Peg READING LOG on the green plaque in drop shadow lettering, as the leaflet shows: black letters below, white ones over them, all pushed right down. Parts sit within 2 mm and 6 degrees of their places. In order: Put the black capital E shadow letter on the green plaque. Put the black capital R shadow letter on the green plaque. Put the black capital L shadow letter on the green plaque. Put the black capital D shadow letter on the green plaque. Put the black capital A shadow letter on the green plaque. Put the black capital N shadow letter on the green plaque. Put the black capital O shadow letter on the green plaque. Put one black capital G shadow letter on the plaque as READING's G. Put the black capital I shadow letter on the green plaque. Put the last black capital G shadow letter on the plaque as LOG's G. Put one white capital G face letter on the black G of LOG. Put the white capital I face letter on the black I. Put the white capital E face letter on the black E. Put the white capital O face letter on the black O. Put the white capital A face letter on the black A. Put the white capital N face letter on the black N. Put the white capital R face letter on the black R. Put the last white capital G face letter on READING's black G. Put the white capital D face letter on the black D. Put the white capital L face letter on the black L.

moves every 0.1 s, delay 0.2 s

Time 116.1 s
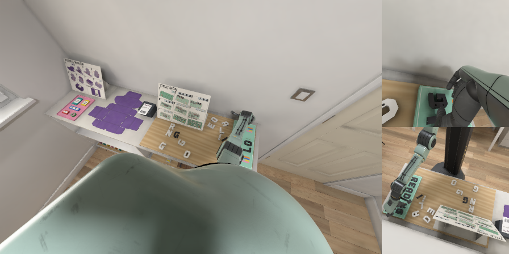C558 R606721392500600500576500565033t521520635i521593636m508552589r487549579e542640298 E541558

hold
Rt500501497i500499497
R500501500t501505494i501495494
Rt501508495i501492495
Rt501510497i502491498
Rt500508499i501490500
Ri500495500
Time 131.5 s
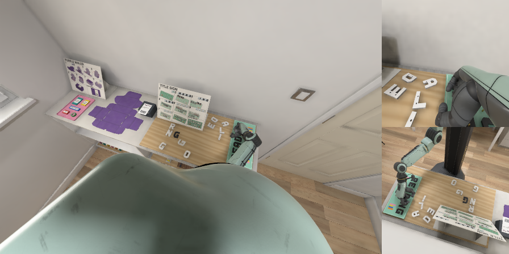C558 R577718372464589526558500581024t522526630i522586631m508553588r487548579e525661263 E541558

R456500499499514499500
R459500500499513499500
R459501500498513499500
R459500500498513499500
R459500499498513499500
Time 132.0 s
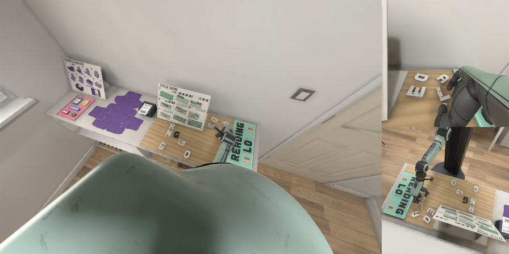C558 R553718372475591532578500563026t522525629i522588630m508552589r487548579e511665252 E541558

R457500499498513499500
R456501500498514500500
R455501501498515500500
R453500501497515500500
R451500500497515500500
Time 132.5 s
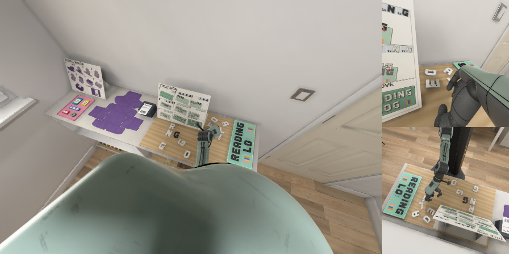C558 R530718371486593534592499540026t522525629i522588630m508552589r487548579e507665251 E541558

R449501500497516500500
R446500500496517500500
R445500501495517501500
R444501501495517501500
R445502501495518501500
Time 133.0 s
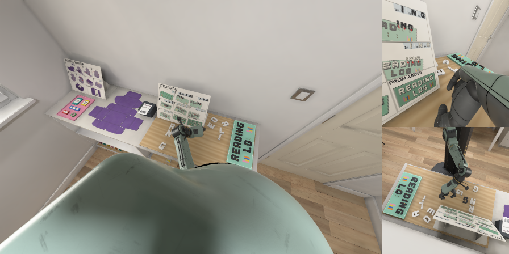C558 R502717371498594533600499509026t522525629i522588630m508552589r487548579e498662265 E541558

R448504501496517502500
R456508500496514502500
R464512500496511502500
R472515500497509502500
R483522500498506501500
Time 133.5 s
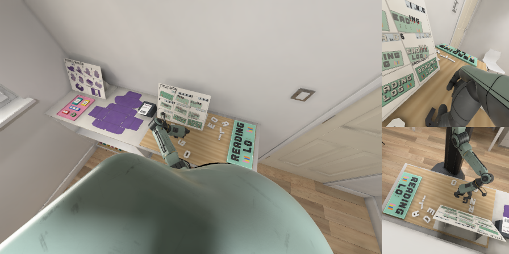C558 R475720371507596528598499479026t522525629i522588630m508552589r487548579e481651285 E541558

R493525500
R499518500
R500509500
hold
hold
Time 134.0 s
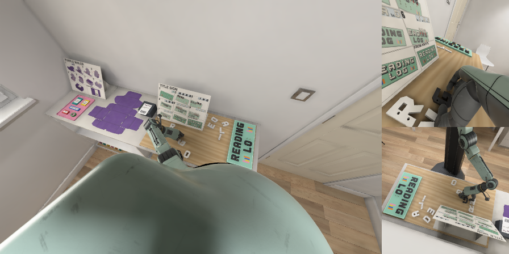C558 R469731371508596525596499472026t522525629i522588630m508552589r487548579e475645293 E541558

R501501500
hold
hold
Rt500501500i500499500
R501501501t500504500i501496500
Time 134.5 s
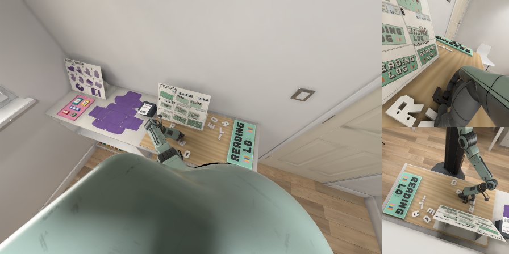C558 R469731371507597525596500472026t522525629i522588630m508552589r487548579e475645293 E541558

Rt500508500i501492500
R501500500t500510500i501495500
R500496500t500503500i500495500
R501491500t500499499i500498499
R502481500t501501498i501493497m500500497r500500498
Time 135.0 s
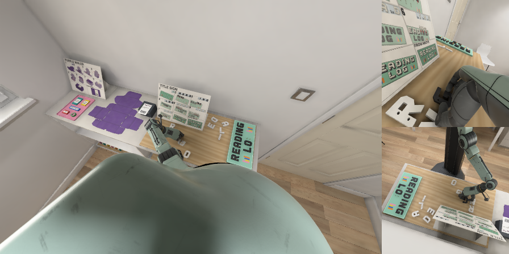C558 R469731371508597525596500472018t522530630i523584631m508552589r487548579e475646293 E541558

R506474499500498500500t501506497i502492496m500500496r500500496
R517477499500495500500t500508497
R530483498500491500500t500509497i501490497m500500496r500500496
R539488498500489500500m500500496r500500497
R546493498500487500500m500500496r500500497
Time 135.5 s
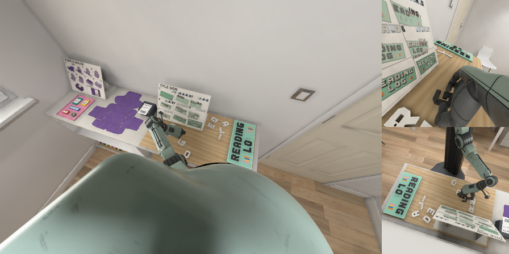C558 R476720371505597525598500480019t523529629i523582630m508552585r487548575e483653284 E541558

R551497498500485500500m500500496r500501497
R553499497501484499500
R554500497501484499500i502490496m500500496r500501497
R554500497501485499500
R554500497501485499500m500501497r500501497
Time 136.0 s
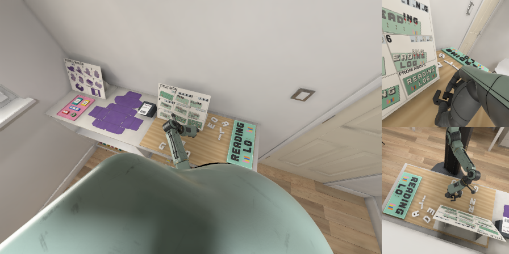C558 R503718369497597525600501508019t523529629i523582631m508552579r487549571e499662266 E541558

R553500497501484499500
R554500497501484499500
R554500498502485499500m500501500r500502499
R554500498502485500500
R553500497501485499500
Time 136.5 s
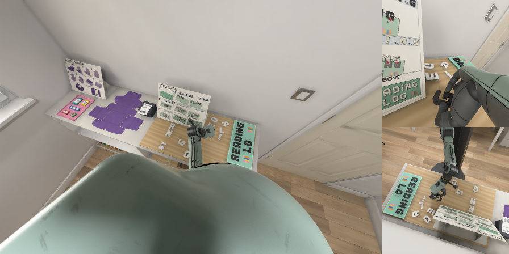C558 R532718368490597523593501537019t523529629i523582631m508553576r487551568e507664253 E541558

R553500498501485499500
R552500498501485499500
R552499498501486499500
R552499498501486499500
R551500498500485499500
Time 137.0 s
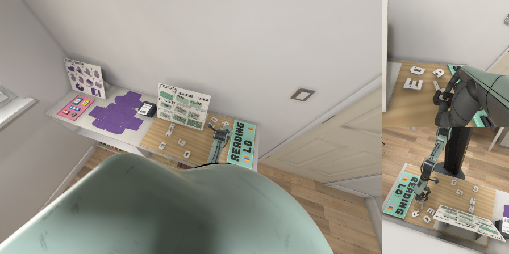C558 R560718366483597520578501563020t523529629i523582631m508554576r487552567e513664255 E541558

R552500497500485500500
R553500497500485500500
R553499498500485499500
R551499498500485499500
R548500498500486499500
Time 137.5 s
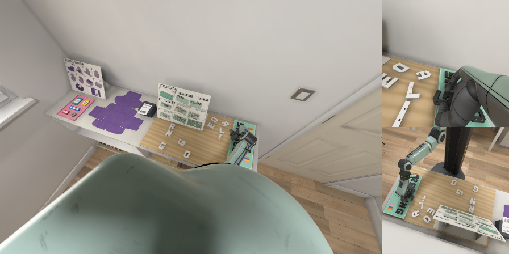C558 R589718365478596514556501583020t523529629i523582631m508554576r487552567e530659266 E541558

R545501498500487500500
R538503498500489500500
R531505499500491499500
R523507499500494499500
R513508499500497499500
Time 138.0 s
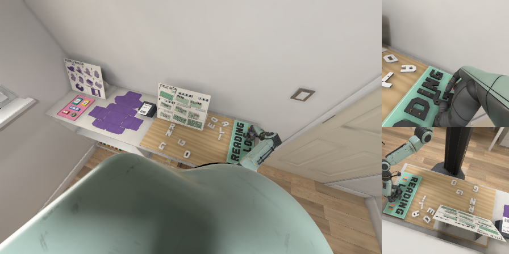C558 R611720363475596509535501594020t523529629i523582631m508554576r487552567e553646277 E541558

R503509499
R499505500
hold
hold
hold
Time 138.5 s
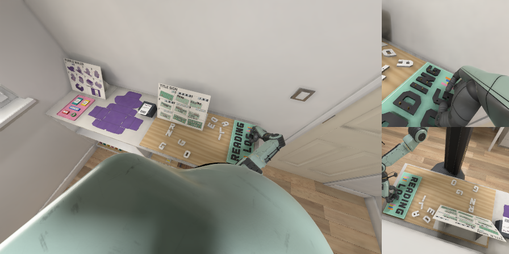C558 R615723363475597508533500595020t523529629i523582631m508554576r487552567e558642279 E541558

hold
hold
R500500500
hold
hold
R501501501501500504500
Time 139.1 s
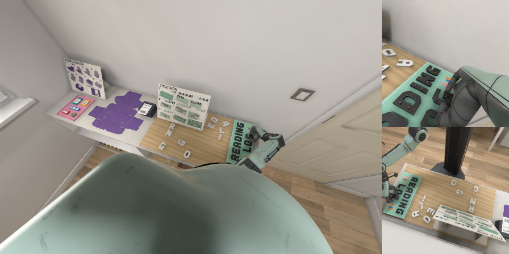C558 R615723363475597508533500595020t523529629i523582631m508554576r487552567e558643279 E541558

R501502501502499507500
R502502501
R501503501501500501500
R500503500
R500502500
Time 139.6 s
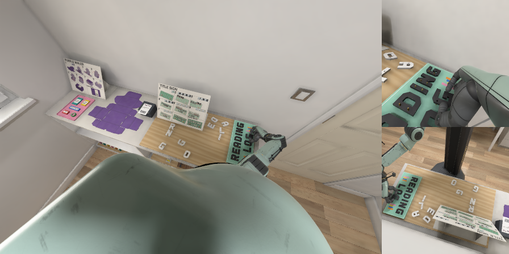C558 R615724364469595510532501595020t523529629i523582631m508554576r487552567e563638282 E541558

R500501500
hold
hold
R500504500
R499508500
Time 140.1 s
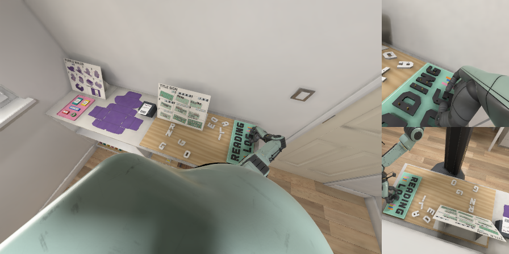C558 R615724364469595510532500595020t523529629i523582631m508554576r487552567e563638282 E541558

R500507500
R500505500
hold
hold
hold
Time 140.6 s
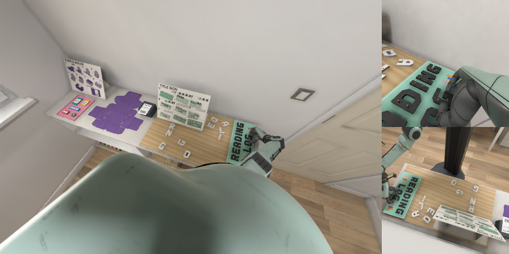C558 R615727364469595510532500595020t523529629i523582631m508554576r487552567e566635283 E541558

R500500500t500506498i501492497
Rt500502499i500497499
R500499500t500499500i500501500
R500497500
R500492500t500498500i500502500
R498487500500499500500t500497500i500504500m500499503r500499503
R491482500500496500500t499494500i499506500m500498508r500498506
